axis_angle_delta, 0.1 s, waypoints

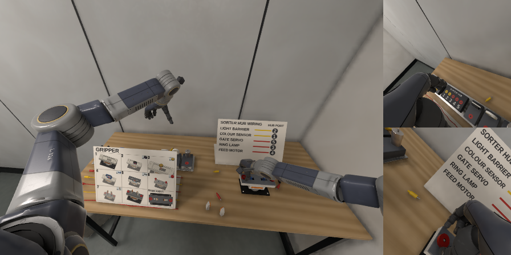R 610 -154 97, -1 0 -100, 95 31 -1, 22, tips 7 20 125, 15 69 126, 6 44 74, -10 40 66, -21 39 59. L 637 283 383, 13 -8 -99, -36 -93 3, 96, tips 15 12 123, 21 -106 124, 4 -106 125, -13 -107 122, -28 -104 102. Base. Camera 121 17 756, 77 18 -61, 22 -98 0

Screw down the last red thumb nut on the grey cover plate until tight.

right position: -0.9 1.3 0.1; rotation: 0.71 -0.37 0.60 0.6; gripper: 2.1; thumb: 1.0 0.1 0.0; index: 0.0 0.2 0.0; middle: 0.0 0.0 0.0; ring: 0.0 0.0 0.0; little: 0.0 0.0 0.0
left position: 0.0 0.2 0.0; rotation: -0.77 -0.64 0.01 0.1
base: 0.0 0.0 0.0
